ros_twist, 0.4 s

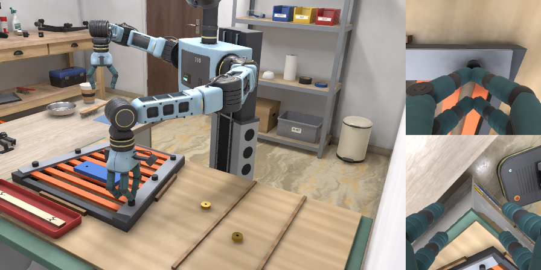R 399 -241 199, 0 0 -100, -94 34 0, 60, tips 19 -38 131, 19 38 131, -19 37 131, -19 -38 131. L 591 394 77, 0 1 -100, 80 61 1, 0, tips 19 4 130, 19 -8 131, -19 -6 130, -19 6 131. Base. Camera 914 1172 587, -54 -75 -38, -82 57 4

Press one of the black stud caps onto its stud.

right_twist: {linear: {x: 0.000, y: -0.002, z: 0.000}, angular: {x: 0.00, y: 0.00, z: 0.00}}
right_gripper: {position: 0.060}
right_thumb: {thumb_x: 0.000, thumb_y: 0.000, thumb_z: 0.000}
right_index: {index_x: 0.000, index_y: 0.000, index_z: 0.000}
right_middle: {middle_x: 0.000, middle_y: 0.000, middle_z: 0.000}
right_ring: {ring_x: 0.000, ring_y: 0.000, ring_z: 0.000}
left_twist: {linear: {x: -0.002, y: -0.001, z: -0.020}, angular: {x: 0.00, y: 0.00, z: 0.00}}
left_gripper: {position: 0.000}
left_thumb: {thumb_x: 0.000, thumb_y: -0.046, thumb_z: -0.036}
left_index: {index_x: 0.000, index_y: 0.060, index_z: -0.059}
left_middle: {middle_x: 0.000, middle_y: 0.057, middle_z: -0.056}
left_ring: {ring_x: 0.000, ring_y: -0.059, ring_z: -0.056}
cmd_vel: {linear: {x: 0.000, y: 0.000}, angular: {z: 0.000}}
